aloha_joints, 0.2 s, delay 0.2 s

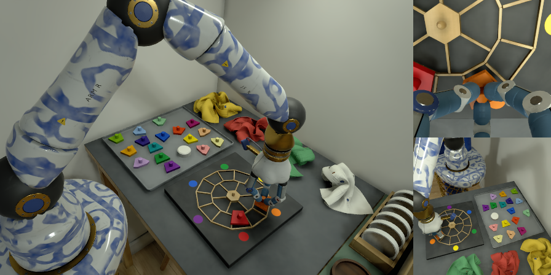R joints 20 36 -26 99 20 49 -6, 435 -302 58, 1 -1 -100, 66 -75 1, 7, tips 0 -11 146, 9 5 146, -11 6 146. Torso joints 482. Base. Camera -47 -406 611, 67 40 -62, 55 -83 6
[0.344, 0.633, -0.450, 1.729, 0.347, 0.850, -0.101, 0.05, 0.000, -0.011, 0.146, 0.009, 0.005, 0.146, -0.011, 0.006, 0.146, 0.482, 0.000, 0.000, 0.000]

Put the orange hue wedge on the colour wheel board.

[0.357, 0.661, -0.431, 1.737, 0.359, 0.813, -0.127, 0.00, 0.000, -0.003, 0.142, -0.001, 0.000, 0.140, 0.000, 0.000, 0.140, 0.482, 0.000, 0.000, 0.000]
